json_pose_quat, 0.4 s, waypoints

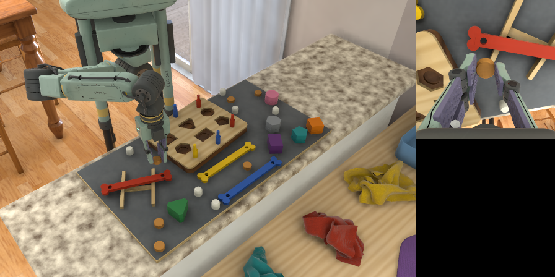R 632 3 94, 1 -1 -100, 19 -98 1, 24. Base. Camera 1500 -88 954, -71 20 -68, 28 96 0
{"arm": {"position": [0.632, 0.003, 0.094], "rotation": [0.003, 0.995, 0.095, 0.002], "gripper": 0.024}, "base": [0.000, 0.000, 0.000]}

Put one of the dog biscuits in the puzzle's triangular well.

{"arm": {"position": [0.503, 0.107, 0.102], "rotation": [-0.001, 0.995, 0.096, -0.002], "gripper": 0.021}}
